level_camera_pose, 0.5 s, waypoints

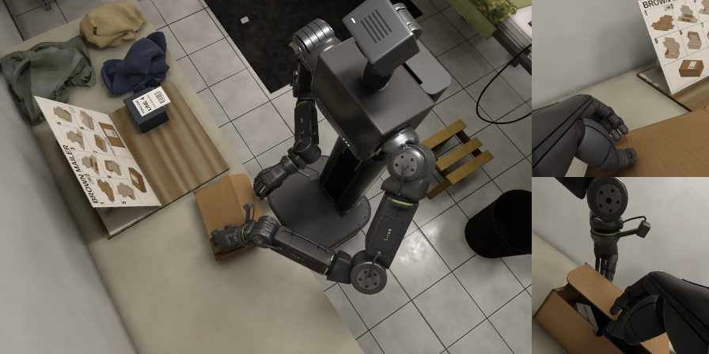R 35 1227 397, -39 84 -38, -73 -53 -43, 6, tips 12 30 104, 19 49 106, 3 48 105, -11 48 102, -23 49 92. L -94 1241 286, -22 88 42, 89 0 46, 19, tips 13 -24 104, 17 -56 105, 3 -56 106, -10 -56 102, -23 -58 92. Base. Camera 2189, 3 94 35, 100 -3 0
R509807349461584462427447457006t500500500i500500500m500500500r500500500l500500500 L477810322478588542589500546019t500500500i500500500m500500500r500500500l500500500 B500500500

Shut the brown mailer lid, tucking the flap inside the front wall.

R514812348462589474420454460020t501493500i499507500m500508500r500508500l500509500 L477810321478588542589500546021t499502501
